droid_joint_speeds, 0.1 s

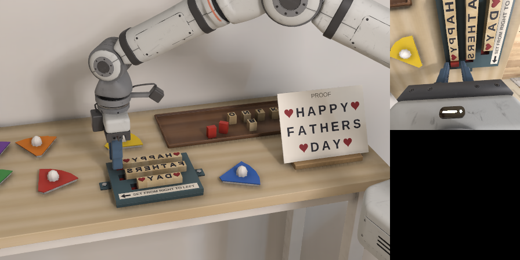R joints -46 61 61 0 57 149, 551 504 40, 1 1 -100, -97 22 -1, 28. Torso joints 497. Base. Camera -492 886 743, 76 -41 -50, -47 -88 1

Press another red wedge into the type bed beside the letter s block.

[0.00, 0.00, 0.00, 0.00, 0.00, 0.00, 0.75, 0.000, 0.000, 0.000, 0.00]
